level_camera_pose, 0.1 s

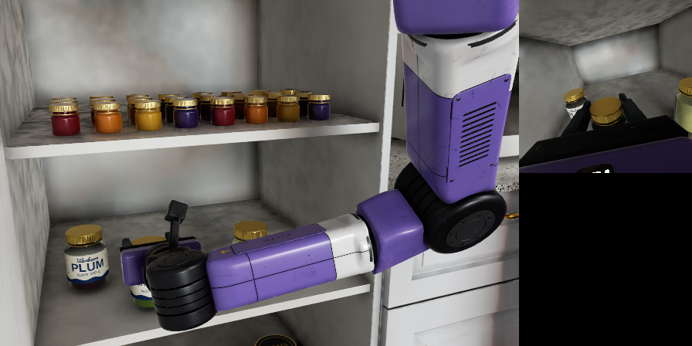R -190 308 735, -38 16 91, 92 0 38, 60. Camera 412, 0 25 97, 100 1 0
R453577434462516591592500538060

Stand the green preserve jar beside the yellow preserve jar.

R453573434463516591593500538051
